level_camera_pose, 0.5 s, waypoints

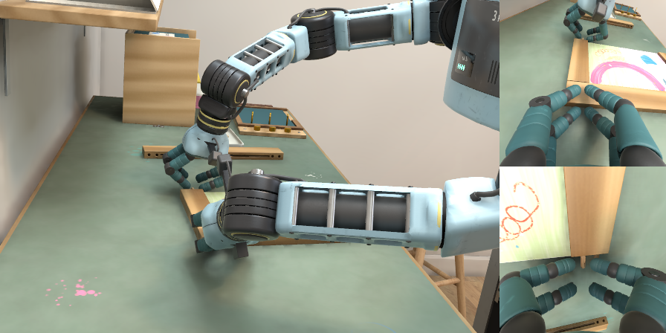R -73 390 1026, -22 97 14, -94 -18 -28, 16, tips 19 -16 109, 19 16 109, -19 15 109, -19 -16 109. L -7 367 794, -16 54 83, 95 -14 28, 4, tips 19 10 131, 19 -10 131, -19 -10 131, -19 10 131. Base. Camera 396, 3 31 95, 99 -10 0
R482598507478597514406482472016t500500500i500500500m500500500r500500500 L498592448484554583595486528004t500500500i500500500m500500500r500500500 B500500500

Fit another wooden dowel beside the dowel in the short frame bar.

R479598511476596511406480472016i500501500 L498592449483554583595486528004t500500499m500495501
